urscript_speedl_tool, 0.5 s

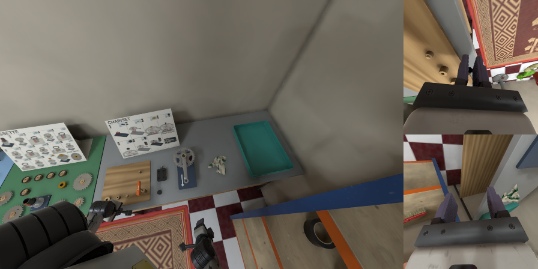R 12 859 -22, 4 88 47, -50 -39 77, 60. L -484 905 58, -7 100 3, -31 0 -95, 12. Base. Head 35 57. Camera 949, 0 84 54, 100 0 0

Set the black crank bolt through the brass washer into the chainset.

speedl(in_tool([0.000, 0.000, 0.000, 0.00, 0.00, 0.00]), a=5) # right
rq_move(93) # right
speedl(in_tool([-0.001, 0.000, -0.034, 0.00, 0.00, 0.00]), a=5) # left
rq_move(233) # left
set_base([0.000, 0.000, 0.000])
set_head([0.00, 0.00])
